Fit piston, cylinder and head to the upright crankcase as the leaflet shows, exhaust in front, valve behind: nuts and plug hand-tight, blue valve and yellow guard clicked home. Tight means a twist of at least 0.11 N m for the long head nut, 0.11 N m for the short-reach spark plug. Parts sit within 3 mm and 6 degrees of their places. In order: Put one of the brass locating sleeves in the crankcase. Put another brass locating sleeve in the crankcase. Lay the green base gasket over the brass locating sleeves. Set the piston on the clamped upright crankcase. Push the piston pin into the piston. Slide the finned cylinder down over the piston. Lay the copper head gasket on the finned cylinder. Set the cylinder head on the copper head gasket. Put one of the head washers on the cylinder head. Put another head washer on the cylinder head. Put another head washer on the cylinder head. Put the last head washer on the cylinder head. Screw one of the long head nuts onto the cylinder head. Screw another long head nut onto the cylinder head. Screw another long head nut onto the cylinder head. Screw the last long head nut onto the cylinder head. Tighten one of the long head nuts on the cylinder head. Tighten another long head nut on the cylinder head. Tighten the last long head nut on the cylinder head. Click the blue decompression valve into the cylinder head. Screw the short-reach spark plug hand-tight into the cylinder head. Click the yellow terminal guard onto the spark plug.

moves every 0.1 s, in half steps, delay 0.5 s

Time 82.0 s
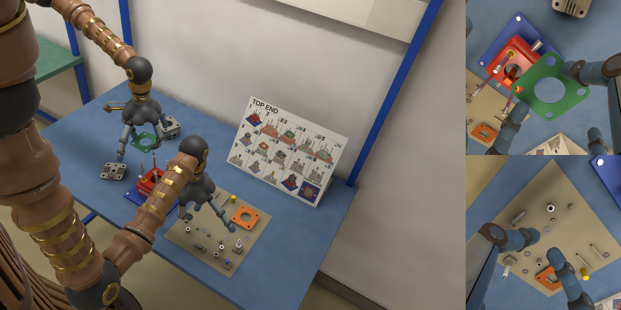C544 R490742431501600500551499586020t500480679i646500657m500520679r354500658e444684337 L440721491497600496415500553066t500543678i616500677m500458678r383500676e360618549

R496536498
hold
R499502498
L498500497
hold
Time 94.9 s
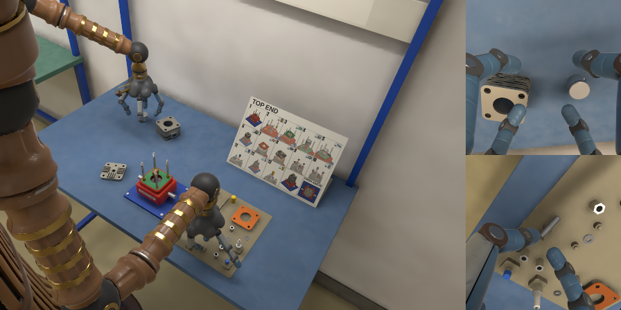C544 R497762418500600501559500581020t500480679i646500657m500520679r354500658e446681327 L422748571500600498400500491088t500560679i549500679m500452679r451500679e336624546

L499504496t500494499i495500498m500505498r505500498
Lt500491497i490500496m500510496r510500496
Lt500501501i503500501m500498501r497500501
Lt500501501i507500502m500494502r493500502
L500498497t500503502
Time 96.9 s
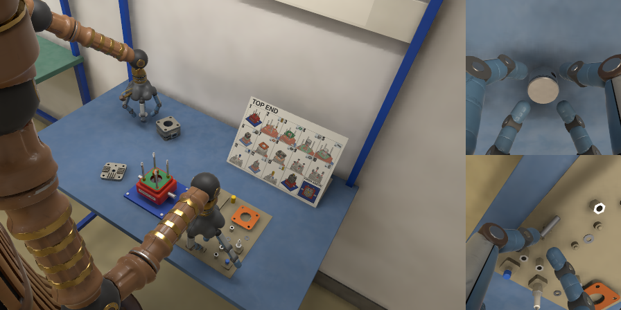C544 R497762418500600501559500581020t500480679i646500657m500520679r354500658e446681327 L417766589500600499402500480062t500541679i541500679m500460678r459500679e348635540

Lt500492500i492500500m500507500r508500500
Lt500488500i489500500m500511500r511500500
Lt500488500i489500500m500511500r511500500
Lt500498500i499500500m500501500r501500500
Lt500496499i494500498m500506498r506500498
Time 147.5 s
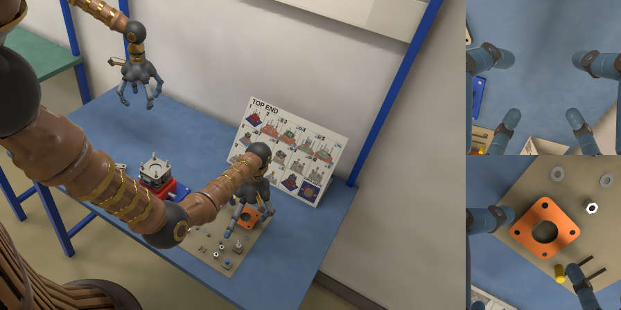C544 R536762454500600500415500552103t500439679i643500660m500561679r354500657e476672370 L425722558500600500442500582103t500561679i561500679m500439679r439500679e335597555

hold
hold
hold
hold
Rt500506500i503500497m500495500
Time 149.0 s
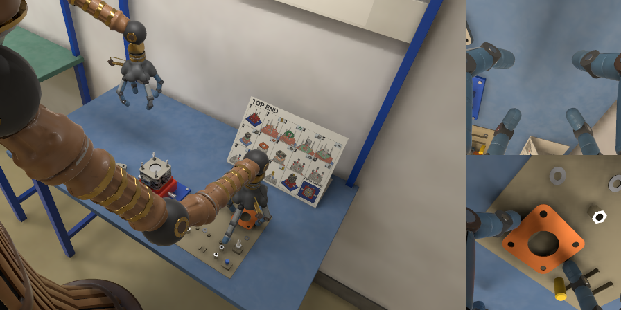C544 R535770454500600500415500552085t500449679i642500661m500553679r354500657e476671372 L425722558500600500442500582103t500561679i561500679m500439679r439500679e335597555

R500500497t500512496i494500505m500484495r508500506
Rt500506499m500492499r508500506
Rt500503500m500495499r508500506
R498502497t500504500m500493499r508500505
R498502497t500504499m500492498r507500505
R498500497500500500500t500505498m500491497r506500504
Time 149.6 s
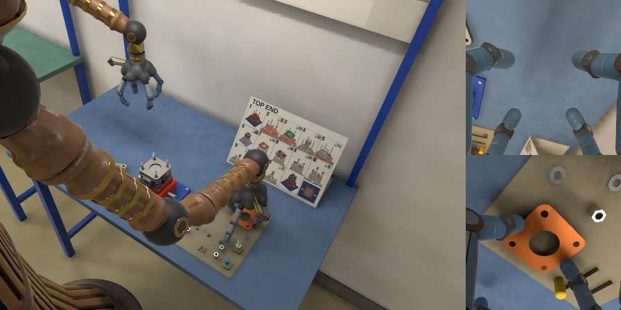C544 R535770454500600500415500552073t500455678i637500665m500547677r359500662e476671372 L425722558500600500442500582103t500561679i561500679m500439679r439500679e335597555

Rt500506498i499500501m500490497r506500504
R498498497t500507497i498500501m500489496r504500502
Rt500508497m500488495r503500501
R499496496t500509497i498500501m500486495r503500501
R500494497i494500504r505500502
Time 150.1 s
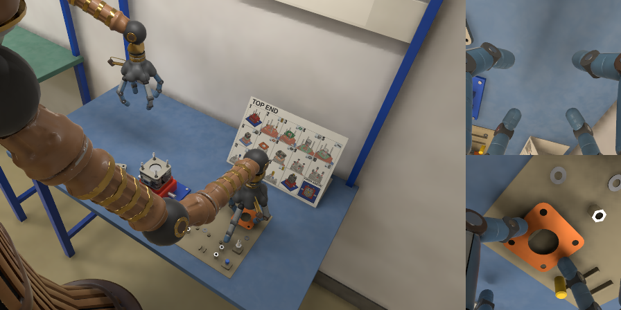C544 R535769454500600500415500552063t500460677i634500667m500542677r371500670e476671372 L425722558500600500442500582103t500561679i561500679m500439679r439500679e335597555

R500492497i493500505r506500503
R499480496
R499460496i498500501r504500502
R499434498i503500498
R496412498e512496489
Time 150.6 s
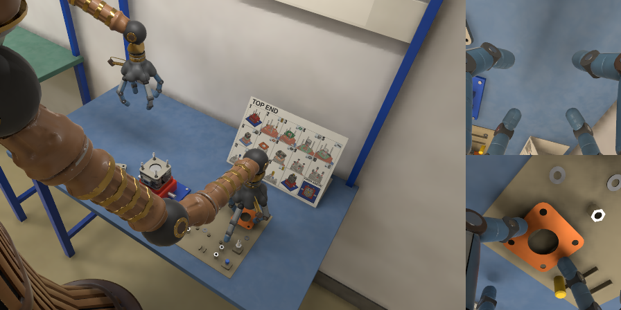C544 R535769454500600500415500552063t500459677i631500669m500542677r378500674e475672372 L425722558500600500442500582103t500561679i561500679m500439679r439500679e335597555

R480406502
R453412510
R426432517
R408452523
R397464525
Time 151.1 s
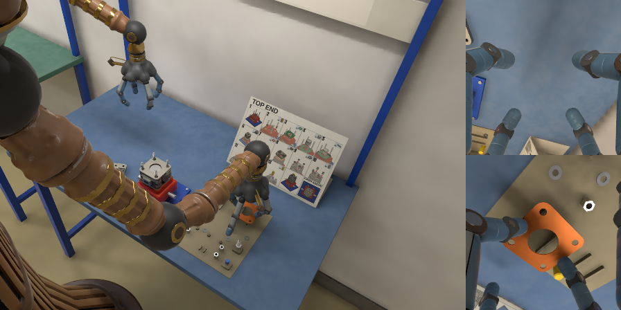C544 R535758454501600501415500552063t500459677i624500674m500542677r384500677e474672369 L425722558500600500442500582103t500561679i561500679m500439679r439500679e335597555

R394468525
R396468524
R397468525
R399468524
R399468524
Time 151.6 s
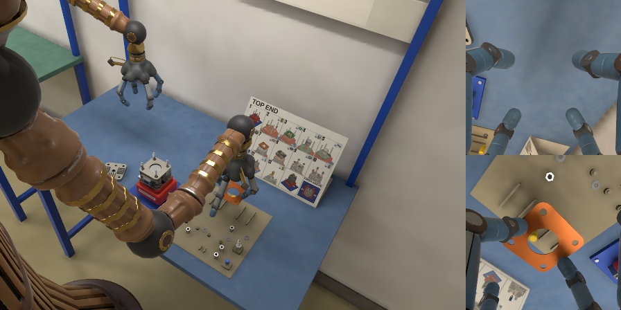C544 R518739459501600501415500552063t500459677i627500672m500542677r384500677e468676367 L425722558500600500442500582103t500561679i561500679m500439679r439500679e335597555

R397468525
R397468525
R399468524
R399468524
R403472523
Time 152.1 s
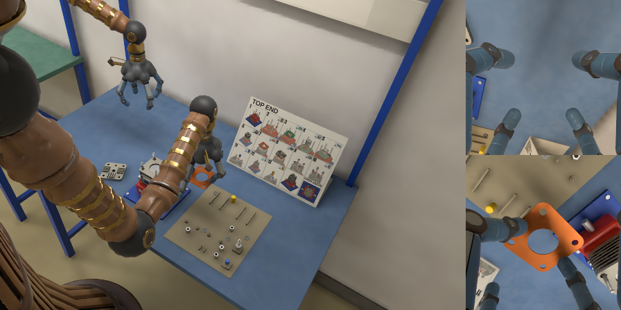C544 R490730466501600500415501552063t500459677i627500672m500542677r384500677e457680369 L425722558500600500442500582103t500561679i561500679m500439679r439500679e336597555

R411484520
R435502513
R469526505
R493530497
hold
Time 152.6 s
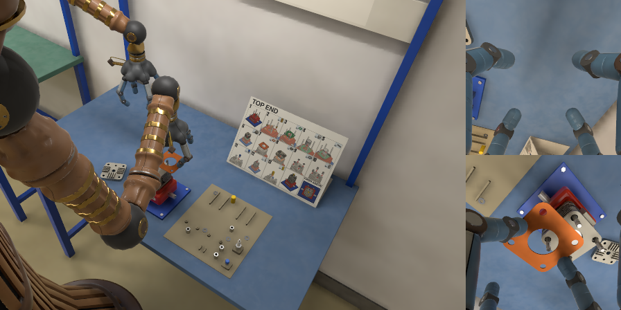C544 R465722474501600500415501552063t500459677i627500672m500542677r384500677e451681373 L425722558500600500442500582103t500561679i561500679m500439679r439500679e336597555

hold
R499498498
R499500498 L498498497
hold
R498498497
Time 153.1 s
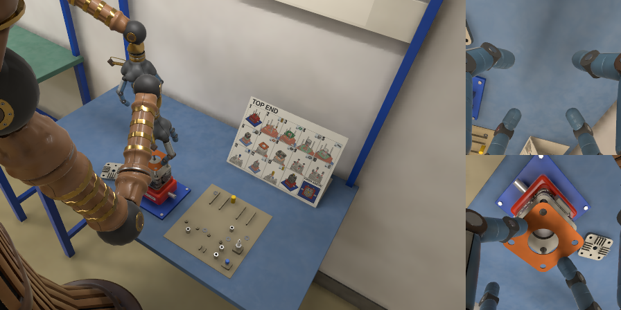C544 R450725477501600500415501552063t500459677i627500672m500542677r384500677e449681376 L425722558500600500442500582103t500561679i561500679m500439679r439500679e336597555

R496498498
R497500500500502500500
R499502498
R500504497500500500500
R499506496
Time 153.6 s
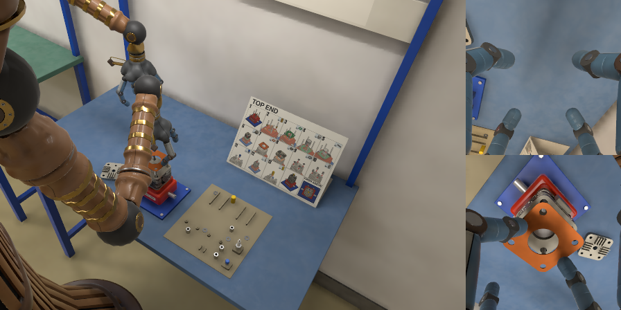C544 R450725477500600500415500552063t500459677i627500672m500542677r384500677e448681376 L425722558500600500442500582103t500561679i561500679m500439679r439500679e336597555

R499506496
R499508496
R500508497
R499508496
R499510496
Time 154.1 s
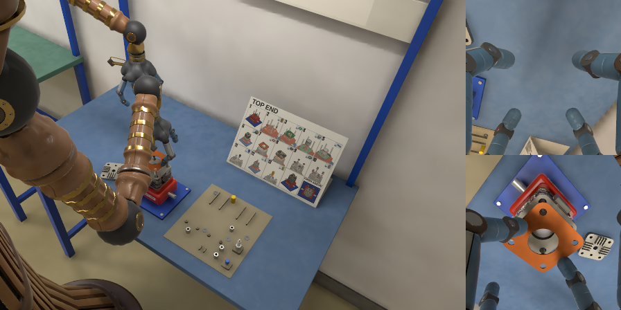C544 R450726478500600500415500553063t500459677i627500672m500542677r384500677e449681376 L425722558500600500442500582103t500561679i561500679m500439679r439500679e336597555

R498512497
R499514498e510498503
R500516497
R499516496
R499512496
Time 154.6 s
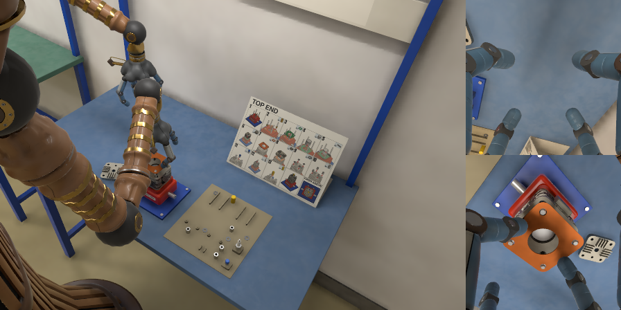C544 R450729478500600500415500553063t500459677i627500672m500542677r384500677e448681376 L425722558500600500442500582103t500561679i561500679m500439679r439500679e336597555

R499516496
R499518496
hold
R499520496
hold
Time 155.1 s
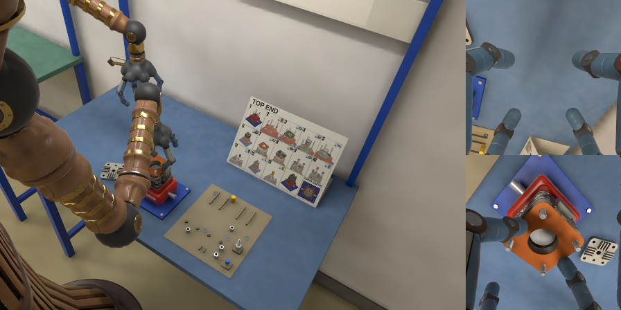C544 R450732478501600500415501553063t500459677i627500672m500542677r384500677e448681375 L425721558500600500442500582103t500561679i561500679m500439679r439500679e336597555

hold
R500498497500500500500
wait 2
R500500497
R499498496
hold
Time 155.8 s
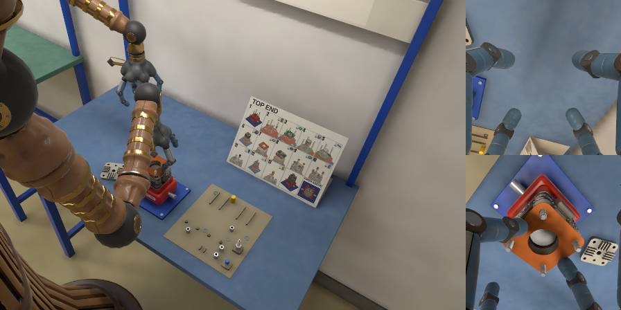C544 R450732478501600500415501553063t500460677i627500672m500542677r384500677e448681375 L425722558500600500442500582103t500561679i561500679m500439679r439500679e336597555

hold
hold
hold
Rt500506497i505500497m500490496r497500499
Rt500496500m500502500r485500492
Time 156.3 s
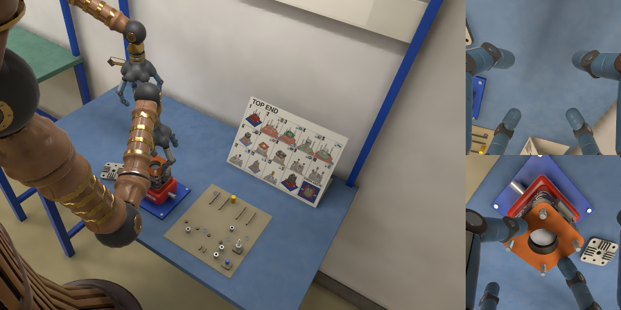C544 R450732478501600500415501553063t500459677i627500672m500542677r384500677e448681375 L425722558500600500442500582103t500561679i561500679m500439679r439500679e336597555

Rt500484501i511500492m500514501r483500490
Rt500482502i516500487m500518502r480500487
Rt500486501m499518502r482500487
Ri507500494m500509501r487500490
Rt500498500i503500497m500503500
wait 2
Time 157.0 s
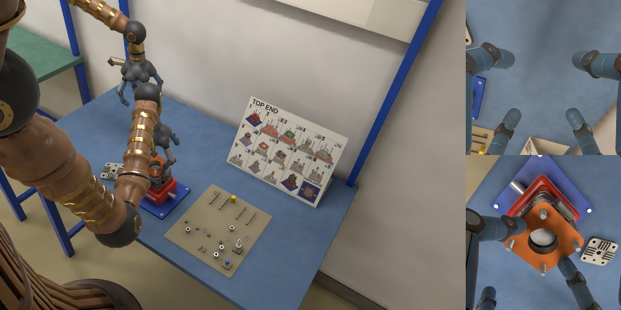C544 R450732478501600500415501553070t500454677i632500669m500544677r373500671e448681375 L425722558500600500442500582103t500561679i561500679m500439679r439500679e336597555

R499482496 L493498480500504500500t500503500i503500500m500497500r497500500
R503464493 L486504461500512500500
R523452484498506501500 L476522440500520500500
R547454473498514501500t500502500m500497500 L472542424500524500500
R569484462500522500500t500508500m500492500 L470552418500526500500
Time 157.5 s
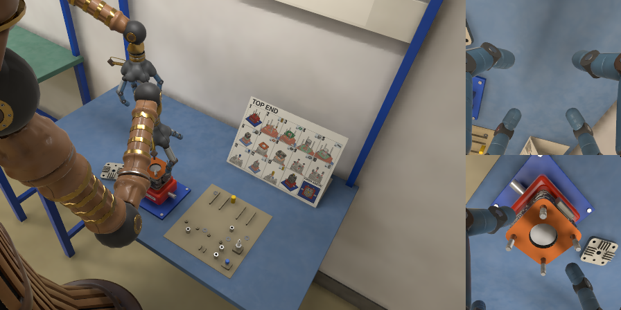C544 R450732478501600500415501553100t500440679i645500658m500560679r355500658e448681375 L425722558500600500442500582103t500561679i561500679m500439679r439500679e336597555

R585520453500526500500t500512500m500488500 L469552416500528500500e505528494
R591536449500528500500t500511500m500488500 L469552416500528500500
R590538450500528500500t500511500m500488500 L470552418500528500500
R591536451499526498500t500511500m500488500 L467552418500528500500
R591536451499526498500t500511500m500488500 L466552416500528500500
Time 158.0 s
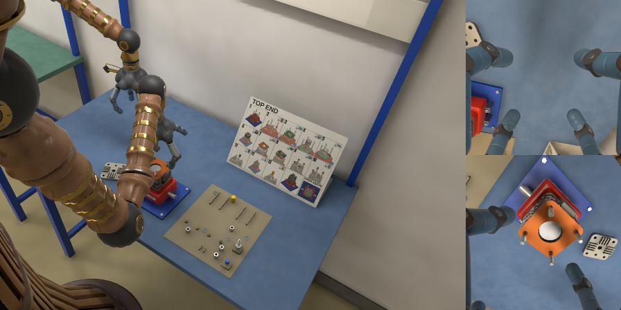C544 R454724476500600500417501556100t500440679i646500658m500560679r354500658e449681374 L421725548500600500451500587108t500564679i564500679m500437679r436500679e333600554

R590536450499528498500t500512500m500488500 L467552418500528500500e486566473
R590536450499528498500t500512500m500488500 L470552418500526500500e482572469
R590536450500528497500t500512500m500488500 L470550421500524500500
R590536450500528497500t500502499m500496498 L473548433500522500500
R588536451500526500500t500506497i496500504m500489495r504500504 L484546457500514500500
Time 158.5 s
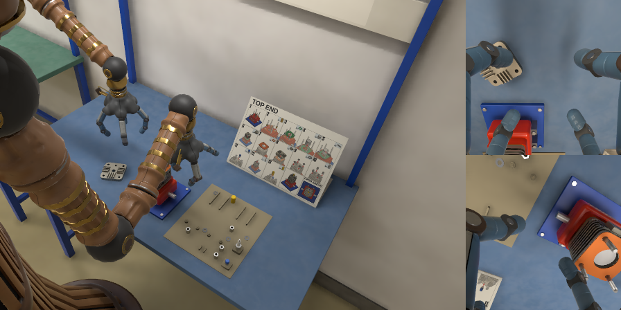C544 R477730464499600500433499574069t500456679i646500658m500545679r354500658e445683367 L413741526500600500476500597108t500564679i564500679m500436679r436500679e333609552

R591536451500526500500t500503500i501500500m500496500r499500500 L494540482
R591536451500528497500t500505499i498500501m500494499r502500501 L499522496
R589536453500528497500t500507497i496500503m500490496r504500503 L499506498500500500500
R585538453500526497500t500498501i502500498m500502501r498500498
R579542455500524497500t500502500i504500496m500497499r496500497e545486494
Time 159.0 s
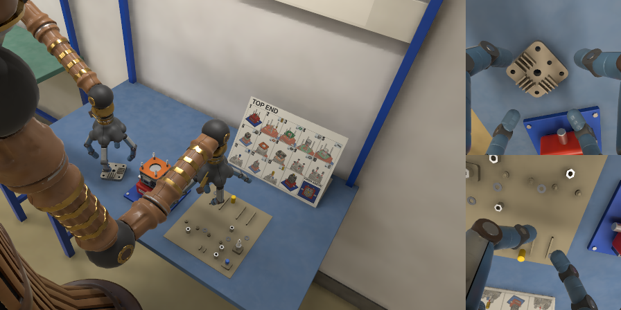C544 R504741449500600500457500590032t500475679i646500658m500527679r354500658e447683363 L403757503500600500504500600108t500564679i564500679m500436679r436500679e332623546

R553550467502516499500t500496503i507500493m500506504r493500493
R528556480502508499500t500501500i505500496m500498500r496500496
R510554493t500498501i506500495m500504502r497500497
R500544497t500499501i503500497
R496524498i504500496
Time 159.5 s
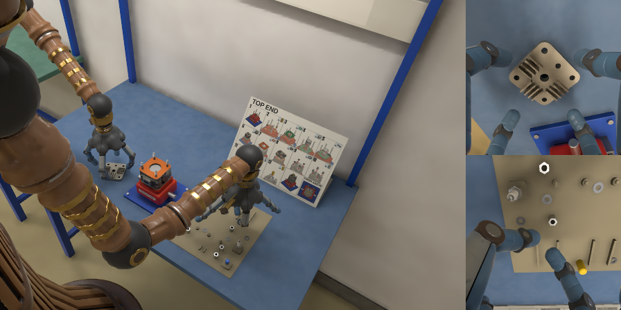C544 R529752437499600499482500598016t500481676i639500664m500517675r361500664e456681362 L403762502500600500506500600108t500564679i564500679m500436679r436500679e333627544

Ri502500498
L499498496
hold
hold
hold
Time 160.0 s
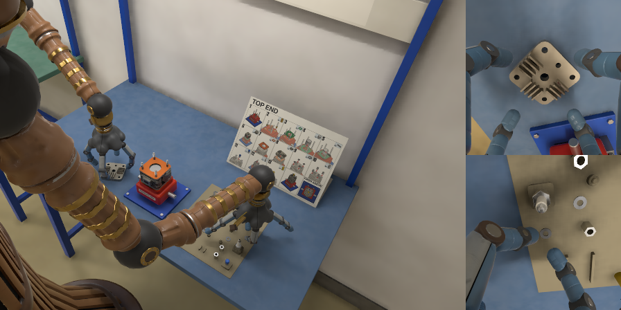C544 R537766432499600500490500599024t500478678i644500660m500521678r354500658e461679362 L403762502500600500506500600108t500564679i564500679m500436679r436500679e333627544

L502508499
L503518500
L501528502
L500532500
L500530497
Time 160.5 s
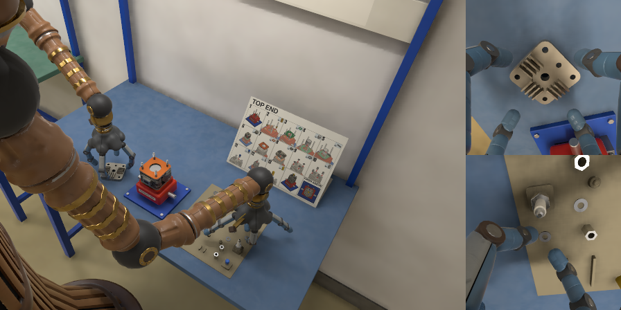C544 R537767432500600500490500599026t500477679i646500657m500523678r354500657e461679362 L403762501500600500506500600108t500564679i564500679m500436679r436500679e333627544

L500522497
L499512498
hold
hold
Lt500498500i497500500m500503500r503500500
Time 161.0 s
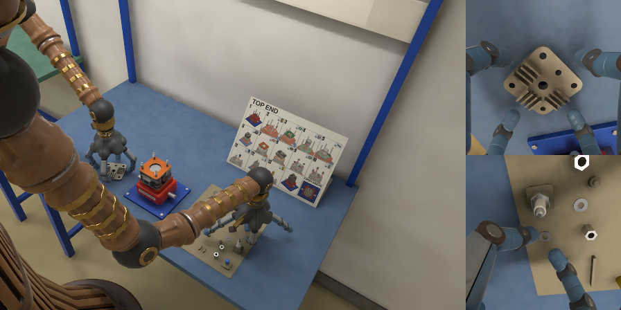C544 R537767432500600500490500599026t500477679i646500657m500523678r354500657e461679362 L403769502500600500506500600108t500564679i564500679m500436679r436500679e335630542

Lt500495500i495500500m500505500r505500500
hold
Lt500495500i495500500m500505500r505500500
Lt500495500i495500500m500505500r505500500
Li495500500m500505500r505500500
Lt500495500i495500500m500505500r505500500
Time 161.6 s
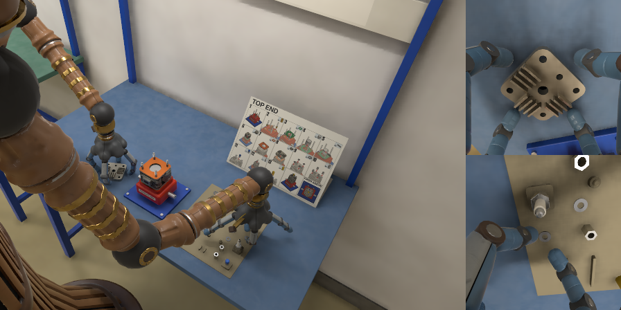C544 R537767432500600500490500599026t500477679i646500657m500523678r354500657e461679362 L403772502500600500506500600106t500563679i563500679m500437679r437500679e336632541

Lt500496500i495500500m500505500r505500500
Lt500496500i495500500m500505500r505500500
Lt500496500i495500500m500504500r505500500
Lt500501500i500499500m500505500r505500500
Lt500497499i495500499m501505499r504500499
